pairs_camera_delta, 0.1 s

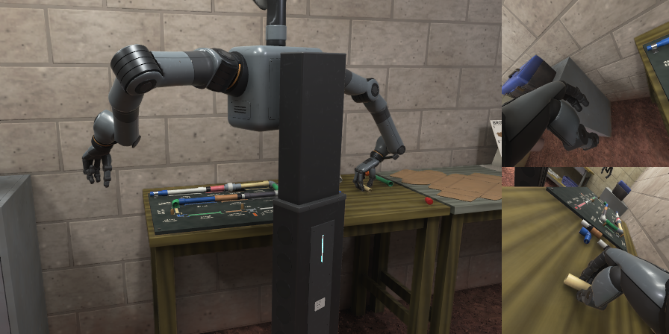R 514 92 1921, 0 98 22, -97 5 -22, 13, tips 16 30 123, 24 58 125, 6 60 124, -13 40 62. L -488 44 1381, -1 98 22, 73 16 -66, 56, tips 16 -11 123, 27 -83 124, 6 -83 124, -13 -40 67. Base. Camera 543, 0 -97 -23

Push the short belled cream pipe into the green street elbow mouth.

R: position x=+0 y=+0 z=+0 grip=-13 thumb thumb_x=+5 thumb_y=+32 thumb_z=-13 index index_x=-2 index_y=-20 index_z=-8 middle middle_x=+0 middle_y=-13 middle_z=-6 ring ring_x=+0 ring_y=+0 ring_z=-3 | L: position x=+0 y=+0 z=+0 grip=+1 thumb thumb_x=+0 thumb_y=+0 thumb_z=+0 index index_x=+0 index_y=+0 index_z=+0 middle middle_x=+0 middle_y=+0 middle_z=+0 ring ring_x=+0 ring_y=+0 ring_z=+0 | base forward=+0 left=+0 turn_left=+0.0
